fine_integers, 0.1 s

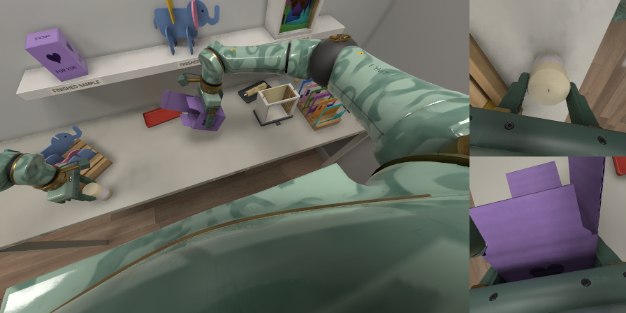R 520 -60 162, 1 31 -95, 100 -1 1, 84. L 410 414 69, 0 0 -100, -100 -1 0, 52. Camera 90 -23 628, 43 -16 -89, -35 -94 0
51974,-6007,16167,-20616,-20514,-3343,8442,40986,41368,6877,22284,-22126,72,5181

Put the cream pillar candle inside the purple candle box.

52093,-5928,16107,-20613,-20479,-3320,7979,40931,41407,6240,22283,-22132,67,4381
